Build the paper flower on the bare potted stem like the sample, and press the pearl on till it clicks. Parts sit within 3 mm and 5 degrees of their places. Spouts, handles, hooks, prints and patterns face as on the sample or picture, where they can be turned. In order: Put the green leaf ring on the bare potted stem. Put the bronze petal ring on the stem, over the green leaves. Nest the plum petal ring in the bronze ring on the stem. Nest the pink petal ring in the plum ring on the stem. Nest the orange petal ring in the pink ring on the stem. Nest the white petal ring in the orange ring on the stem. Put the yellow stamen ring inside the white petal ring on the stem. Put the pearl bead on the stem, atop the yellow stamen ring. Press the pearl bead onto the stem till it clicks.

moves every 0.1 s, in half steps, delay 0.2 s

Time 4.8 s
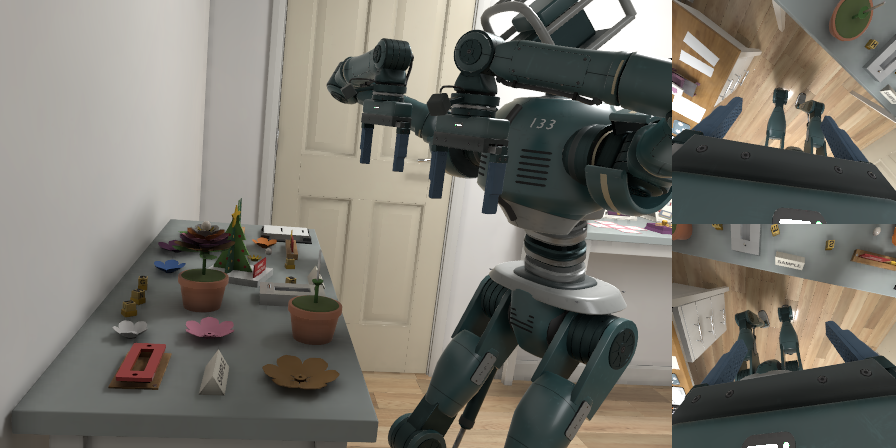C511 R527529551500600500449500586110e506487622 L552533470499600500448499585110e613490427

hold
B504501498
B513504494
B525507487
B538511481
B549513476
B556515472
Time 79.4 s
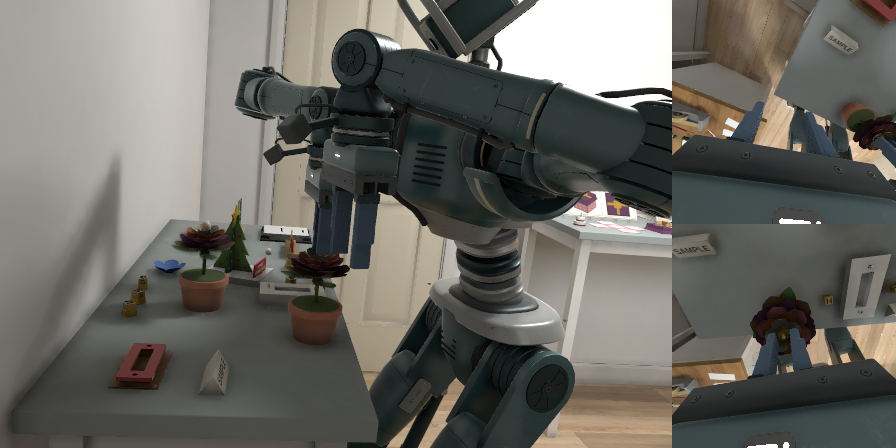C511 R502556473500600500475500597018e465500539 L511543413500600500464500593055e575506377

hold
hold
R498484502500500500510
R498472510
R489474538500502500500
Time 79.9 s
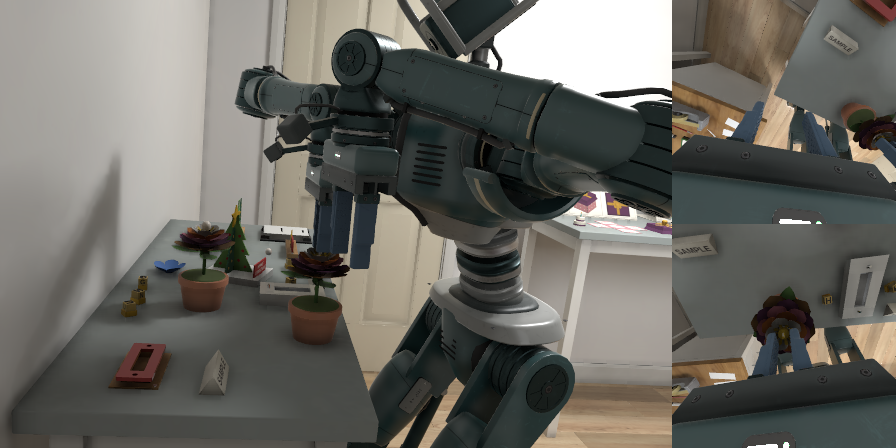C511 R502555473500600500475500597024e465499539 L511543413500600500464500593055e575506377

R481486568
R474500590
R472512600500502500500
R472520604
R472524604502502500500e500514616
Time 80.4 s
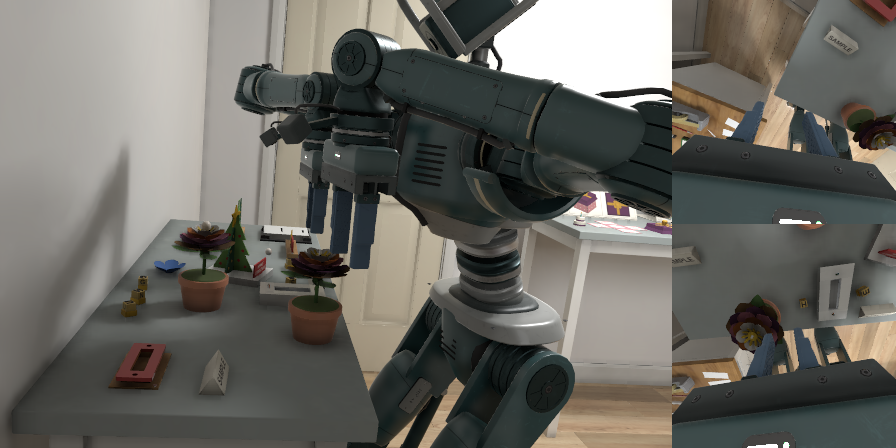C511 R497552491500600499476501597028e461499558 L511543413500600500464500593055e575506377

R472524602502504498500e510516620
R472524602e522520620
R472526600500502500500
R472528600500504500500
R472526600
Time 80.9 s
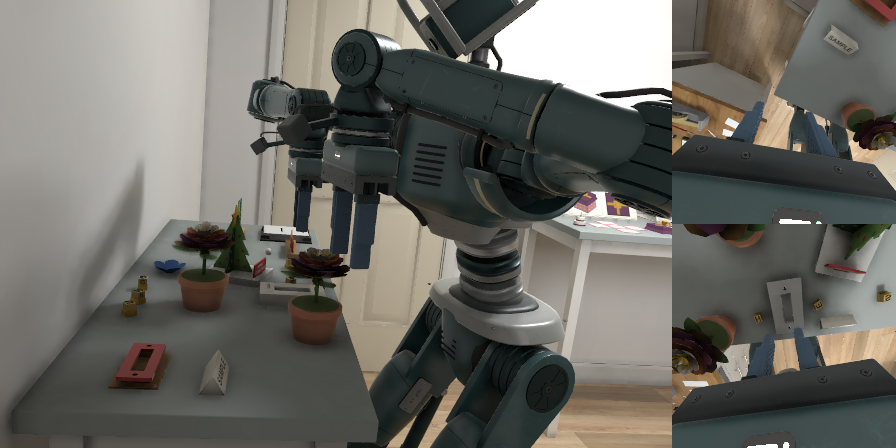C511 R489559518500600499479501598028e465504590 L511543413500600500464500593055e575506377

R472526600502504500500
R472526602
R472526602502504500500
R470526600
R470526602502504502500
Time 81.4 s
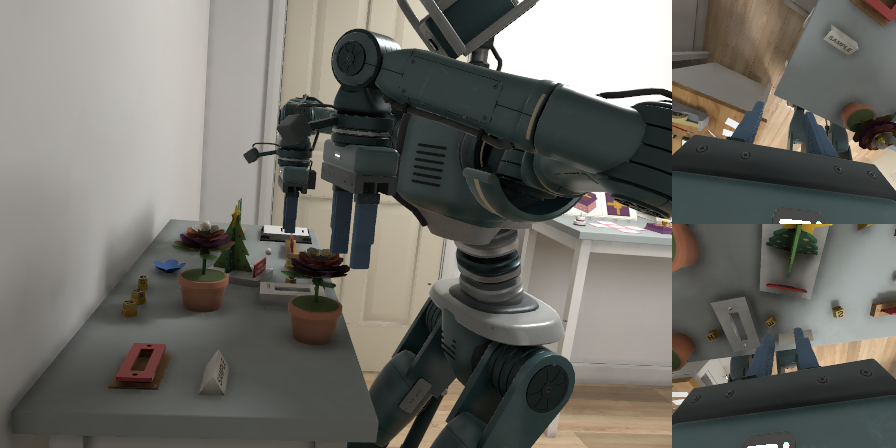C511 R481566545501600499482501598028e486511621 L511543413500600500464500593055e575506377

R470526602
R470526602500502500500
R470526600500502500500
R470528600502504500500
R474530594e566504517 Le498500500
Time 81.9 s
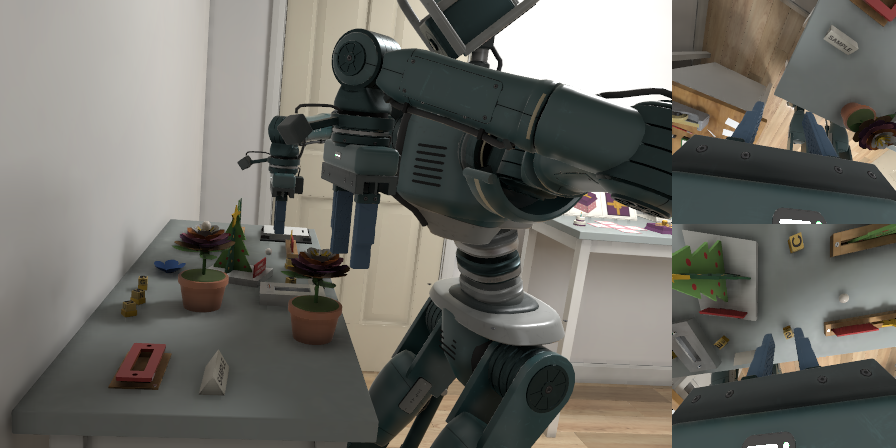C511 R474573573500600499484501599028e513513637 L511543413500600500464500593055e575506377

R477528586
R481524568
R487520546
R492514526
R496510512
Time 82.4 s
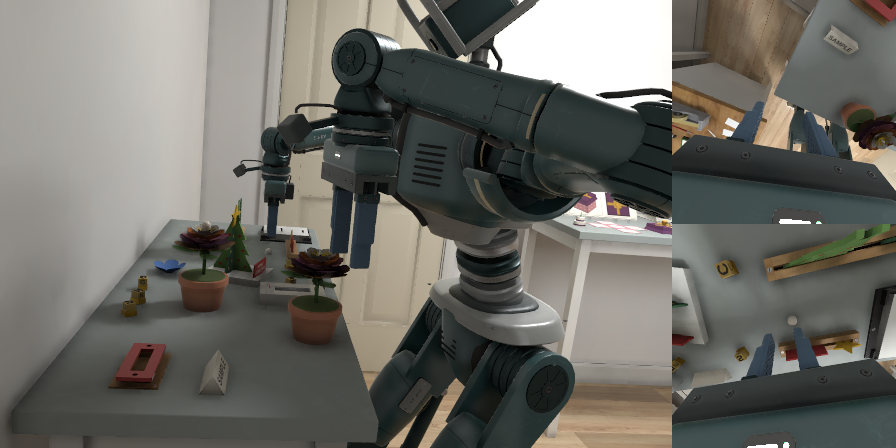C511 R468580593501600499486501599028e526513640 L511543413500600500464500593055e575506377

R498508504
hold
R500502500
R500502500
hold
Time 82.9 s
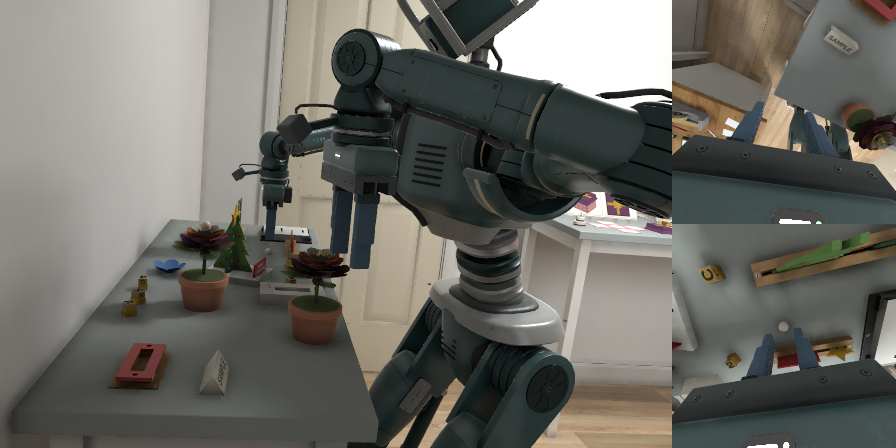C511 R468582594500600500486500599028e526513640 L511543413500600500464500593055e575506377

hold
hold
R500512500
R500526500
R502536500
R502538500
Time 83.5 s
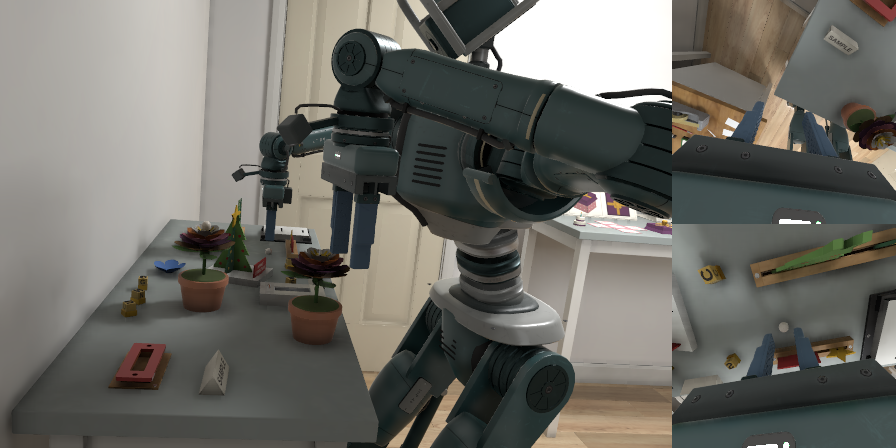C511 R468584594500600500486500599028e525513639 L511543413500600500464500593055e575506377

R500530498
R500518500
R500508500
R500502500
hold
